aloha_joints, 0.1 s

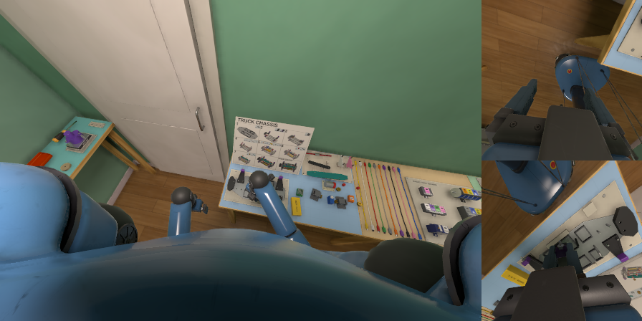R joints -34 -5 107 0 -102 -111, 347 -38 919, 0 -1 -100, 58 82 -1, 21. L joints 11 -29 122 0 -93 -11, 255 250 904, 0 0 -100, 0 -100 0, 94. Torso joints 818. Base. Camera 96 7 1727, 49 5 -87, 11 -99 0
[0.193, -0.499, 2.127, -0.001, -1.627, -0.193, 1.00, -0.590, -0.092, 1.859, -0.005, -1.773, -1.939, 0.22, 0.818, 0.000, 0.000, 0.000]

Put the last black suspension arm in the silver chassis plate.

[0.193, -0.499, 2.128, 0.000, -1.627, -0.193, 1.00, -0.713, -0.005, 1.744, 0.002, -1.740, -2.115, 0.00, 0.818, 0.000, 0.000, 0.000]
